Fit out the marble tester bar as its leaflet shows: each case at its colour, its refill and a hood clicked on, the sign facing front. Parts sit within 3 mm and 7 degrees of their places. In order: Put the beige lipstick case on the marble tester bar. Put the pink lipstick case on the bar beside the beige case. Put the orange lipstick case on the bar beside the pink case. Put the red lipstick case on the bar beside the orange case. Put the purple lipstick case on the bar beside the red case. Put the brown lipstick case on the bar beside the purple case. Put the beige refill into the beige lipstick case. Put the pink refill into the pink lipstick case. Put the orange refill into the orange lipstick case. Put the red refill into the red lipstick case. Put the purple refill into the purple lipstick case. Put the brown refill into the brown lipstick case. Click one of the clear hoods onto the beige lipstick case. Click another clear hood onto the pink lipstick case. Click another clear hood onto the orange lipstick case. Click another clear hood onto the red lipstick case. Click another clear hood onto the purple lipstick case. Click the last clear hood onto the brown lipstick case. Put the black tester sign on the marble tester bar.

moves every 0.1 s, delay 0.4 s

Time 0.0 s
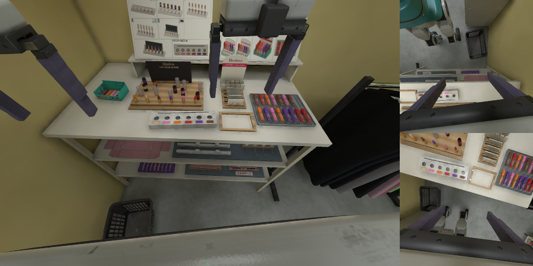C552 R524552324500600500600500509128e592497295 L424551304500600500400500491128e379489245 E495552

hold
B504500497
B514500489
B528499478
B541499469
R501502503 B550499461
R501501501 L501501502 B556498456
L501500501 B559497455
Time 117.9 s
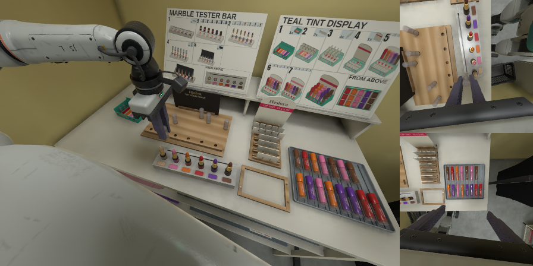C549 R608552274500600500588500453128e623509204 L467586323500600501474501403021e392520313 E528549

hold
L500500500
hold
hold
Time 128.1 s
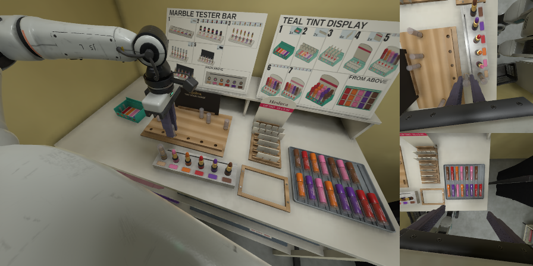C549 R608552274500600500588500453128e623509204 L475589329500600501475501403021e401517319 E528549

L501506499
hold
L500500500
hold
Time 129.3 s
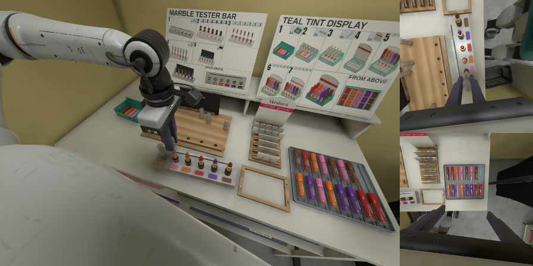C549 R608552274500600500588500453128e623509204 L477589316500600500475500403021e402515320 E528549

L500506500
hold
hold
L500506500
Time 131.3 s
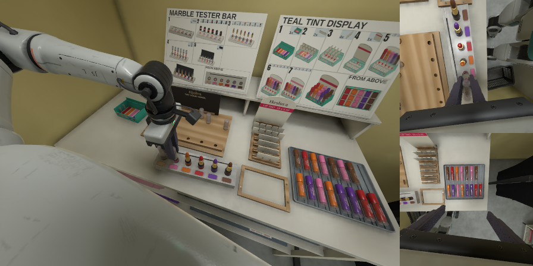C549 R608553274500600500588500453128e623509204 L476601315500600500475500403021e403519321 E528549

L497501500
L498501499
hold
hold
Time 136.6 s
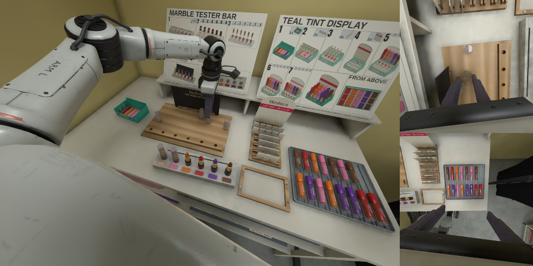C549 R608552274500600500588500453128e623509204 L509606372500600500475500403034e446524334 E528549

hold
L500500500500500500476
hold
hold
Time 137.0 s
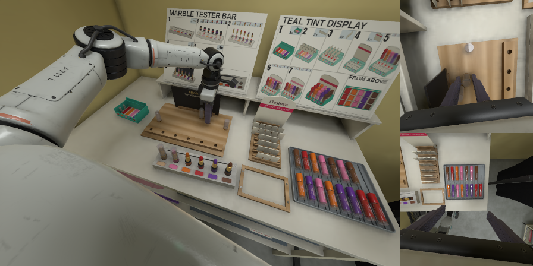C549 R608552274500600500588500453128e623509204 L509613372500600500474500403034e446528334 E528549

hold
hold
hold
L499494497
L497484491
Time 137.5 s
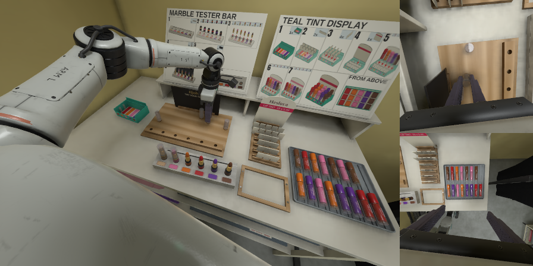C549 R608552274500600500588500453128e623509204 L509613372500600500474500403021e446528334 E528549

L492479480e482482498
L487479466
L484480457
L484481454
L484481454
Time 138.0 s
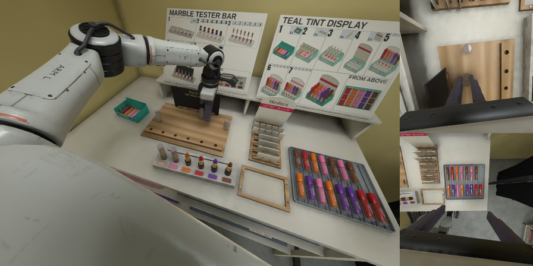C549 R608552274500600500588500453128e623509204 L508609370500600500474500403021e444525334 E528549

L483481455
L483481455e478487491
L484481454e480487491
L484481454e482489491
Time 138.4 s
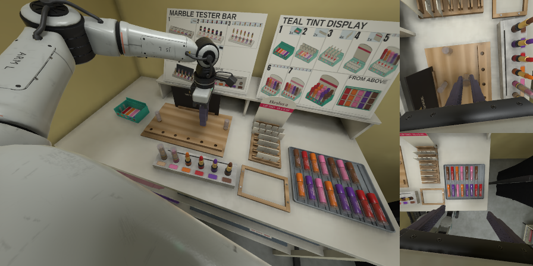C549 R608553274500600500588500453128e623509204 L502600352500600501474501403021e431518332 E528549

L484481455e484490491
L486486461
L489495471
L494503483
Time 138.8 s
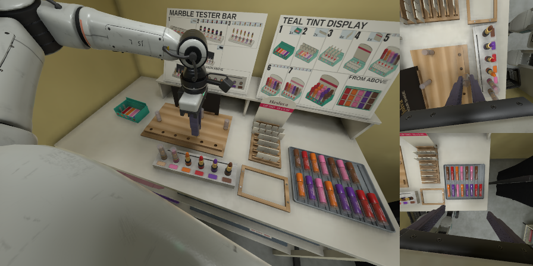C549 R608553274500600500588500453128e623509204 L495592332501600501474501403021e420512328 E528549

L498507493
L500506498
L500503500
hold
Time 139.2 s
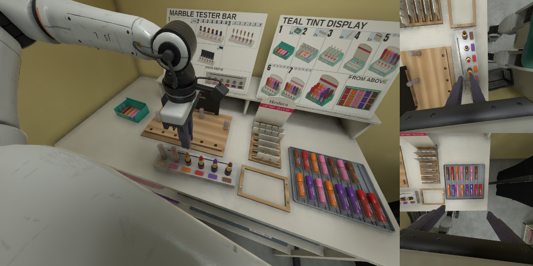C549 R608552274500600500588500453128e623509204 L489586315500600501474501403021e415509324 E528549

hold
L500500500
hold
hold
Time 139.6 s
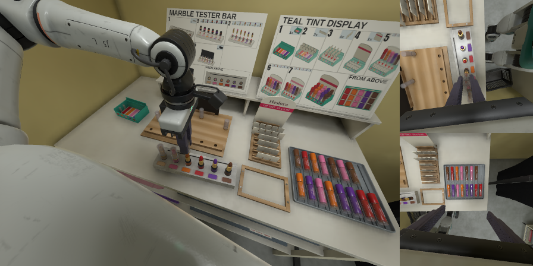C549 R608552274500600500588500453128e623509204 L488588314500600500474500403021e415510325 E528549

L500504500
L499508499
L499511499
L500513500
L500513500
L500511500
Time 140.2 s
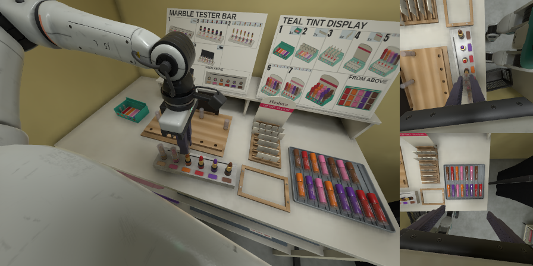C549 R608552274500600500588500453128e623509204 L488590313500600500474500403021e415511325 E528549

L500506500
L500502500
hold
hold
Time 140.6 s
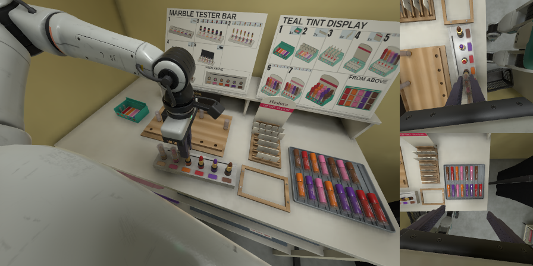C549 R608552274500600500588500453128e623509204 L488595313500600500474500403021e415513326 E528549

L500506500
L500512500e502503502
L500511500e502500501
L500507501e501502501
L500503502e500503501
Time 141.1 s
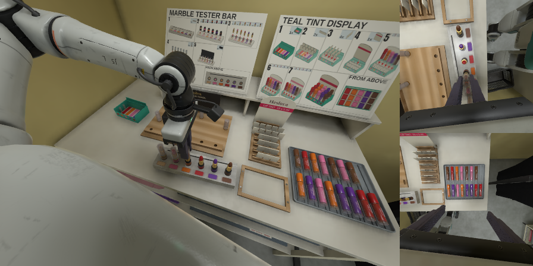C549 R608552274500600500588500453128e623509204 L488596313500600500474500403021e415513326 E528549

L500502503
L499501502
L498501500
L498501499
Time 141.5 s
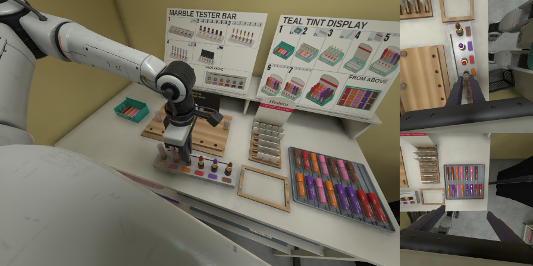C549 R608552274500600500588500453128e623509204 L488600313500600500474500403021e416515327 E528549

L498501498
L499501497
L501501497
L502502498
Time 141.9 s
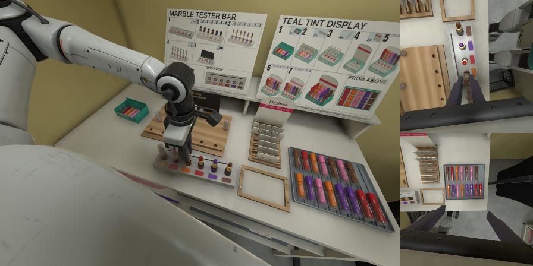C549 R608553274500600500588500453128e623509204 L488601314500600500474500403021e416515327 E528549

L503502499
L502502501
L501501503
L499500502
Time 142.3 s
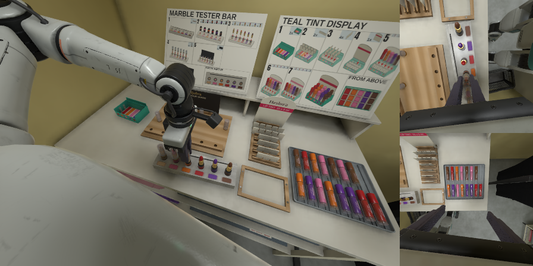C549 R608553274500600500588500453128e623509204 L488601313500600500475500403021e416515327 E528549

L498501500
hold
hold
hold
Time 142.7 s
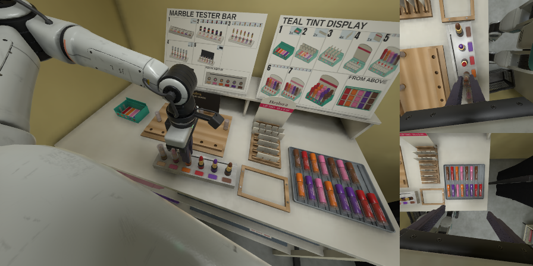C549 R608553274500600500588500453128e623509204 L489602313500600500474500403021e417515327 E528549

L500503500
L500505500
L499507500
L499508500
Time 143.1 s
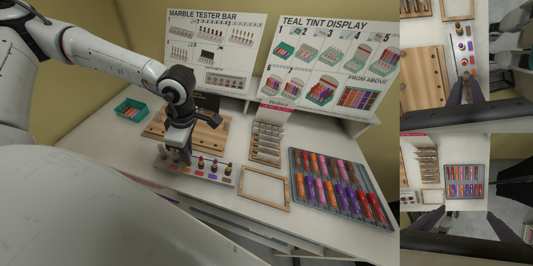C549 R608553274500600500588500453128e623509204 L488602313500600500475500403021e417516327 E528549

L499505500
L499501500
L500500500
hold
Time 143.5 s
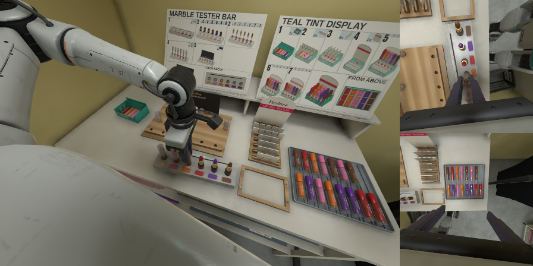C549 R608553274500600500588500453128e623509204 L488603314500600500474500403021e417516328 E528549

L500500500
hold
L500500500500500500513
hold
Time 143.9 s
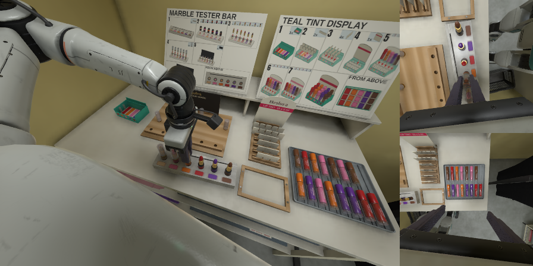C549 R608553274500600500588500453128e623509204 L488602313500600500475500403021e416516327 E528549

hold
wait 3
L500498500
L500488500
L500475501e496486494
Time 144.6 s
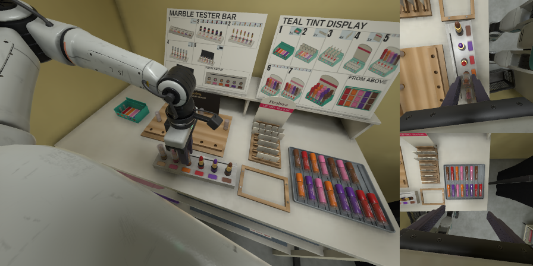C549 R608553274500600500588500453128e623509204 L488602313500600500475500403034e417516327 E528549

L503463504
L507458508
L517471519
L526488531
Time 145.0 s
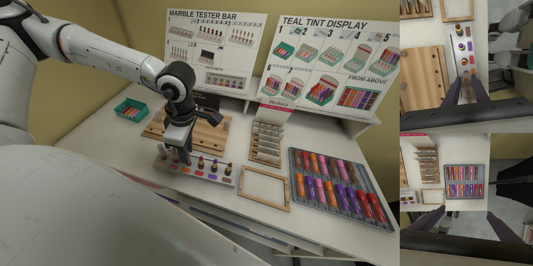C549 R608553274500600500588500453128e623509204 L488598313500600500474500403034e416515327 E528549

L531502536
L532510537e532503510
L531513537e532505509
L531514538e532506507
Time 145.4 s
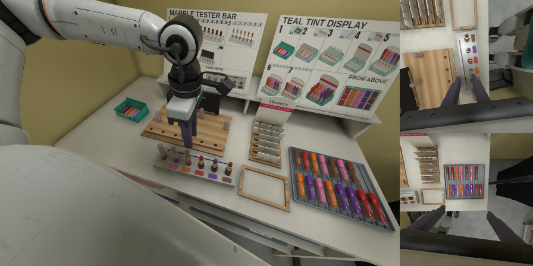C549 R608552274500600500588500453128e623509204 L494584320500600500474500403034e418508325 E528549

L532514538
L532514538
L532514538
L531513537
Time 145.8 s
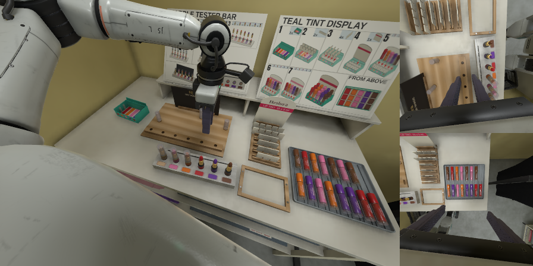C549 R608553274500600500588500453128e623509204 L507588336499600499475499403034e432510329 E528549

L526513532
L520513525
L511513514
L504512505
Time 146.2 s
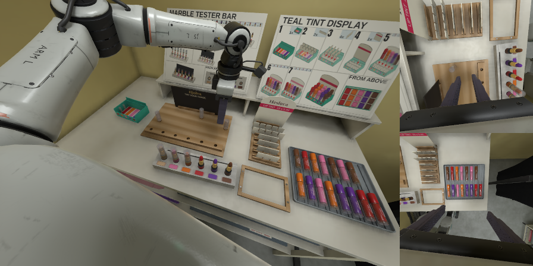C549 R608552274500600500588500453128e623509204 L523594355499600499475499403034e453516332 E528549

L501508501
L500503500
hold
hold
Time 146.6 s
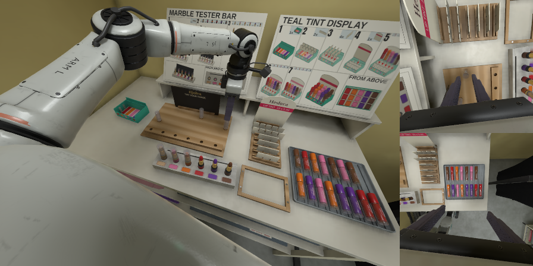C549 R608552274500600500588500453128e623509204 L529599361499600499475499403034e461521331 E528549

hold
L500507501
L500515501
L500522500
L500525500
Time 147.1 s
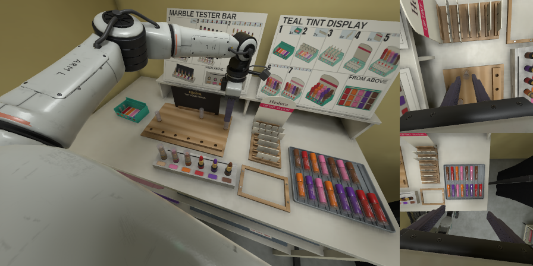C549 R608552274500600500588500453128e623509204 L529600361500600500474500403034e461522331 E528549

L500520500
L500513500
L500506500
hold
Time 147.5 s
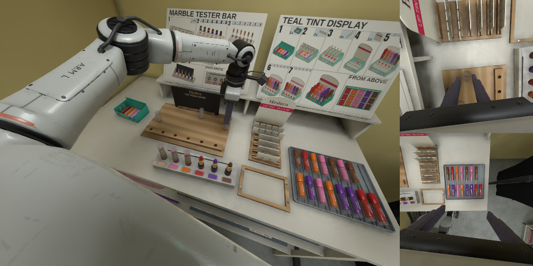C549 R608552274500600500588500453128e623509204 L529606361500600500474500403034e461525332 E528549

hold
L500500500500500500476
hold
hold
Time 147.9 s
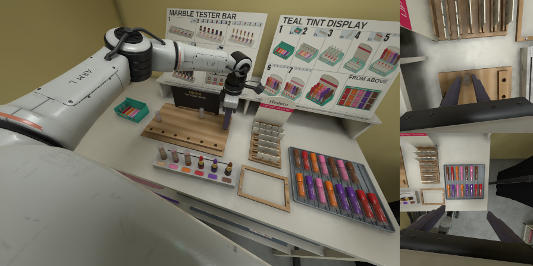C549 R608552274500600500588500453128e623509204 L529612361500600500474500403034e462528332 E528549

hold
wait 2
L499499499
L497490495
L493481489
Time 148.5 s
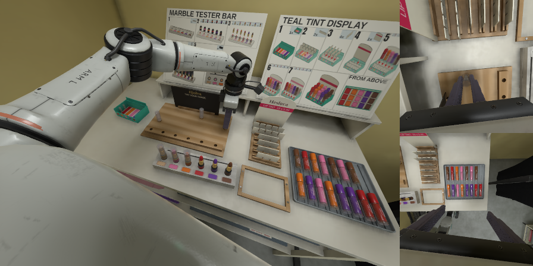C549 R608552274500600500588500453128e623509204 L529612361500600500474500403021e462528332 E528549

L487478476e477478501
L480480465
L477480460
L477481460
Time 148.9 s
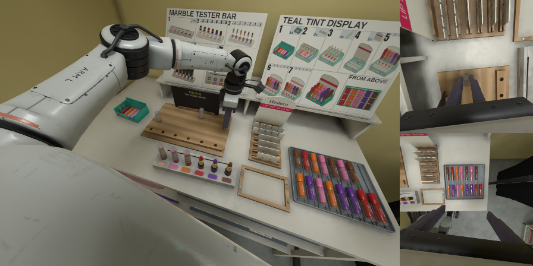C549 R608552274500600500588500453128e623509204 L527608359500600501474501403021e459525332 E528549

L477481460
L477481459
L477481459e477484494
L477481460e479484493
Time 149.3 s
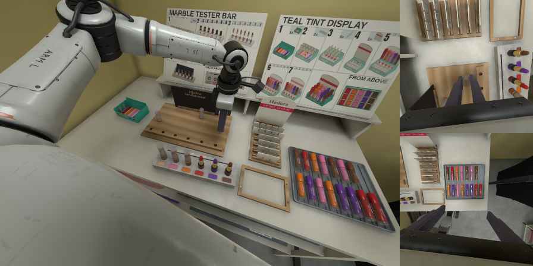C549 R608552274500600500588500453128e623509204 L519600344501600501474501403021e448517332 E528549

L478481460
L479482462
L483491469
L488500479
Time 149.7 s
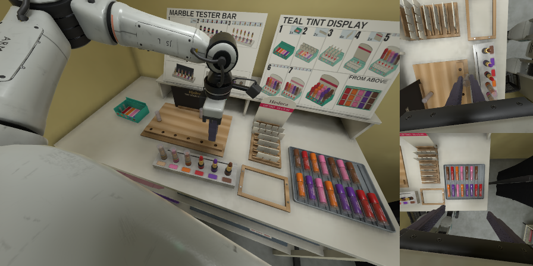C549 R608552274500600500588500453128e623509204 L509592327501600501474501403021e436510330 E528549

L494505490
L499506497
L500505500
L500502500
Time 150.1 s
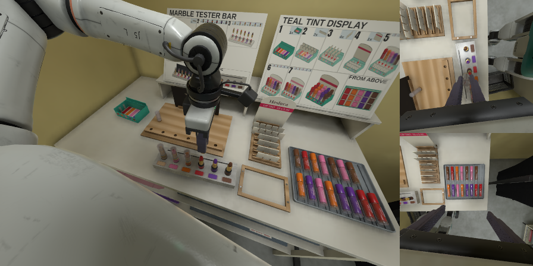C549 R608552274500600500588500453128e623509204 L501586312500600501474501403021e429506328 E528549

hold
hold
hold
L500504500
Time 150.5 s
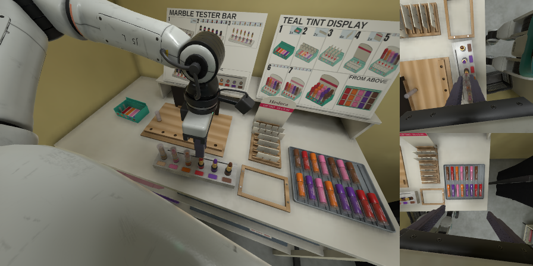C549 R608552274500600500588500453128e623509204 L500588310500600500474500403021e428507328 E528549

L500508500
L500511500
L500513500
L499513500e502502501
L499511500
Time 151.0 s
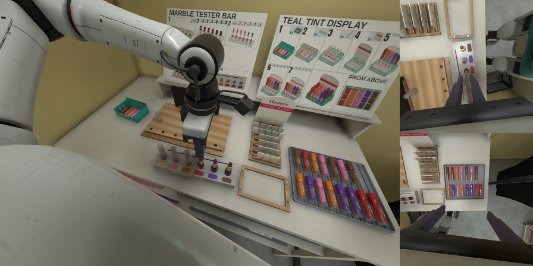C549 R608552274500600500588500453128e623509204 L500589310500600500474500403021e428507328 E528549

L500506500
hold
hold
hold
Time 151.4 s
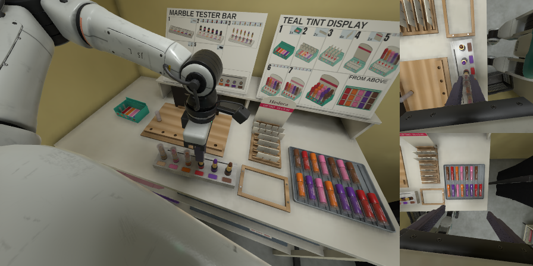C549 R608552274500600500588500453128e623509204 L500595310500600500475500403021e429509329 E528549

L500506500
L500512500
L500511500
L500507500
L500503502
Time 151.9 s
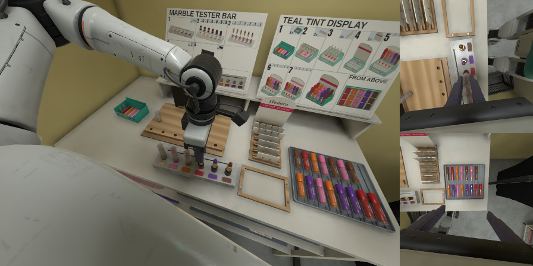C549 R608552274500600500588500453128e623509204 L500596310500600500474500403021e430509329 E528549

L500501503
L499501501
L498501499
L498500498
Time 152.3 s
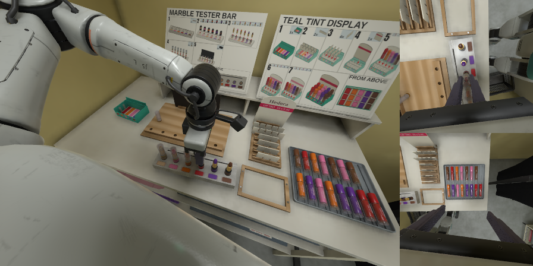C549 R608552274500600500588500453128e623509204 L500600310500600500474500403021e431511330 E528549

L499500497
L501500497
L502500498
L503500499
